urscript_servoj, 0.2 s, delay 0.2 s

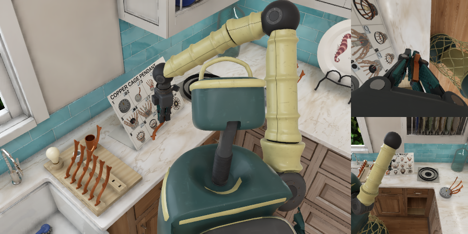R joints 145 10 42 115 -40 -50 139, 595 37 197, 0 0 -100, -98 -21 0, 5. Torso joints 673. Base. Camera -445 258 1143, 72 -19 -66, -24 -97 1
servoj([2.5329, 0.1773, 0.7332, 2.0137, -0.6950, -0.8726, 2.4308])
rq_move(243)
set_torso([0.673])
set_base([0.000, 0.000, 0.0000])

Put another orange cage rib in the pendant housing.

servoj([2.5893, 0.3176, 0.5693, 2.0585, -0.7361, -0.8855, 2.4397])
rq_move(255)
set_base([0.000, 0.000, 0.0001])
